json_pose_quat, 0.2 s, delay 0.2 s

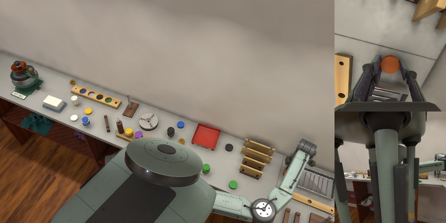R 705 -344 20, 0 0 -100, 87 49 0, 42. Base. Camera -181 -299 1405, 46 39 -80, 64 -77 -1
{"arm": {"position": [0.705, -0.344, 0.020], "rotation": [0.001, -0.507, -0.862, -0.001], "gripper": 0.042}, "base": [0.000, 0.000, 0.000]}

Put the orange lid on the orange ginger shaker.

{"arm": {"position": [0.704, -0.341, 0.028], "rotation": [0.001, -0.506, -0.862, -0.001], "gripper": 0.036}}
